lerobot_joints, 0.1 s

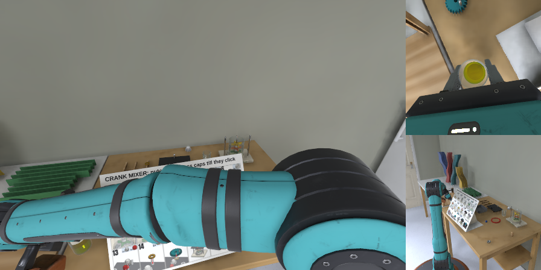R joints -83 7 103 -32 68 -87, 256 651 874, 50 1 -87, 3 -100 0, 51. Base. Camera -66 252 1393, 88 6 -47, 7 -100 -1
{"j1.pos": -82.6, "j2.pos": 7.5, "j3.pos": 103.4, "j4.pos": -32.2, "j5.pos": 67.6, "j6.pos": -87.1, "grip.pos": 47, "forward.pos": 0.0, "left.pos": 0.0, "turn_left.pos": 0.0}

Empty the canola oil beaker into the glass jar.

{"j1.pos": -82.7, "j2.pos": 6.7, "j3.pos": 100.7, "j4.pos": -31.6, "j5.pos": 70.6, "j6.pos": -89.0, "grip.pos": 37, "forward.pos": 0.0, "left.pos": -0.1, "turn_left.pos": 0.0}
